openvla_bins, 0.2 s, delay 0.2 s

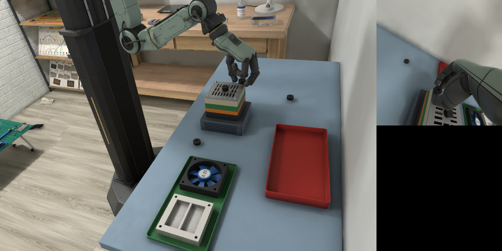R 183 -160 966, 11 79 60, 82 27 -51, 29, tips 19 32 149, 31 80 150, 8 81 150, -14 49 78. Camera 623, -12 -79 -60

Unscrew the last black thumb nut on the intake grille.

128 128 128 134 169 160 57 128 131 128 128 126 128 128 126 128 128 128 129
